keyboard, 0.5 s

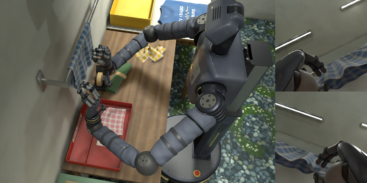R -176 922 793, -70 -66 -27, 70 -71 -7, 18, tips 15 33 124, 24 65 125, 6 66 125, -10 40 65, -22 39 59. L -200 905 605, -62 -66 41, -70 71 7, 20, tips 15 -30 124, 24 -65 125, 6 -65 125, -10 -40 66, -21 -39 59. Base. Camera 2099, 3 84 54, 100 -3 0

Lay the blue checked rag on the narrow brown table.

R> x14 thumb 1 8 -2 index -1 -6 -2 middle 0 -6 -1 ring 0 0 -5 little 0 1 -5 L> x6 thumb 0 -1 1 index 0 3 0 middle 0 2 0 ring -1 0 0
